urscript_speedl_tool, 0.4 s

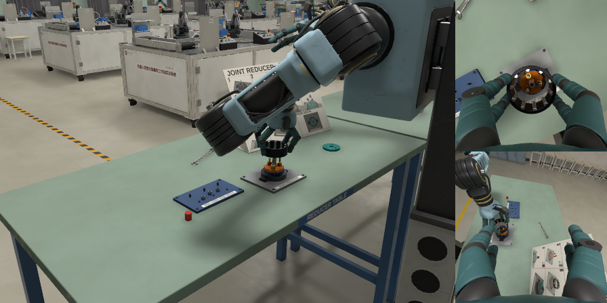R 188 180 1287, -69 57 -44, -64 -21 74, 112, tips 19 -66 131, 19 66 131, -19 66 131, -19 -66 131. L 132 421 1094, -9 95 29, 96 1 28, 61, tips 19 39 131, 19 -38 131, -19 -39 131, -19 39 131. Base. Camera 525, 0 37 93, 100 1 0

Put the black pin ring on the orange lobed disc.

speedl(in_tool([0.001, 0.000, 0.000, 0.00, 0.00, 0.00]), a=5) # right
rq_move(0) # right
set_thumb([0.000, 0.000, 0.000]) # right
set_index([0.000, 0.000, 0.000]) # right
set_middle([0.000, 0.000, 0.000]) # right
set_ring([0.000, 0.000, 0.000]) # right
speedl(in_tool([0.000, 0.001, 0.002, -0.01, 0.00, 0.02]), a=5) # left
rq_move(150) # left
set_thumb([0.000, 0.000, 0.000]) # left
set_index([0.000, 0.000, 0.000]) # left
set_middle([0.000, 0.000, 0.000]) # left
set_ring([0.000, 0.000, 0.000]) # left
set_base([0.000, 0.000, 0.000])
